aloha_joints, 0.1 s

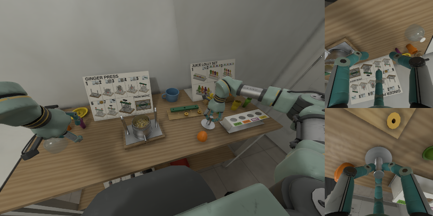R joints 83 68 -93 94 -123 97 -83, 464 -451 69, 0 0 -100, -16 -99 0, 19, tips 0 -18 146, 16 8 146, -16 8 146. L joints 144 43 -145 134 -111 62 164, 440 249 231, 37 3 -93, -16 99 -3, 56, tips 0 36 147, 31 -18 146, -31 -18 147. Torso joints 403. Base. Head -16 43. Camera 105 -24 593, 70 -20 -69, -27 -96 0
[2.516, 0.746, -2.531, 2.339, -1.944, 1.091, 2.854, 0.39, 0.000, 0.036, 0.147, 0.031, -0.018, 0.146, -0.031, -0.018, 0.147, 1.443, 1.191, -1.622, 1.649, -2.147, 1.686, -1.455, 0.13, 0.000, -0.018, 0.146, 0.016, 0.008, 0.146, -0.016, 0.008, 0.146, 0.403, 0.000, 0.000, 0.000, -0.278, 0.753]

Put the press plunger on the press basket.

[2.518, 0.747, -2.532, 2.341, -1.945, 1.091, 2.855, 0.39, 0.000, 0.036, 0.147, 0.031, -0.018, 0.147, -0.032, -0.018, 0.147, 1.529, 1.205, -1.620, 1.669, -2.156, 1.790, -1.500, 0.03, 0.000, -0.011, 0.143, 0.004, 0.003, 0.140, -0.004, 0.003, 0.141, 0.403, 0.000, 0.000, 0.000, -0.280, 0.753]
